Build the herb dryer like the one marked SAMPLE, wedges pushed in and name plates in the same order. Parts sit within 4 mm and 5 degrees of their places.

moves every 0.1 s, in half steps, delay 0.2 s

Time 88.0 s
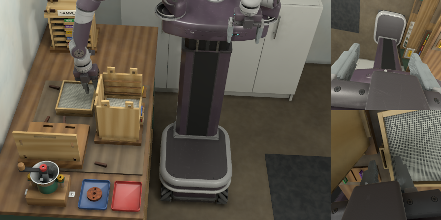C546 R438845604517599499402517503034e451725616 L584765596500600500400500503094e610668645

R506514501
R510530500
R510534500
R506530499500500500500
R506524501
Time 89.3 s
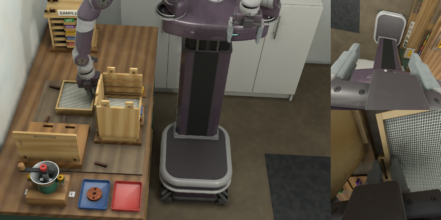C546 R440855603517599500401517503020e450733615 L584765596500600500400500503094e610668645

hold
R500480500
R498458501500500500500
R495440503
R497428503500500502500
R505408503501500504500
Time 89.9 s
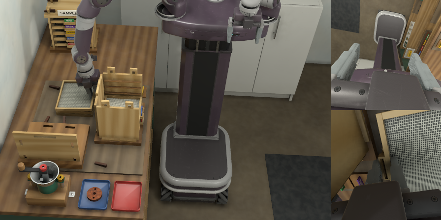C546 R439849603517599500401517503020e451726616 L584765596500600500400500503094e610668645

R513388505501500506500
R519372507500500508500
R521366507502500509500
R521368505502498507500
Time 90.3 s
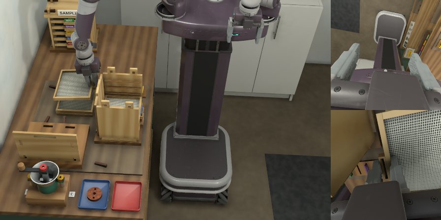C546 R440829604513599499401513503020e460706619 L584765596500600500400500503094e610668645

R525378500501498506500
R537406484501500504500
R552438463501500502500
R573468435
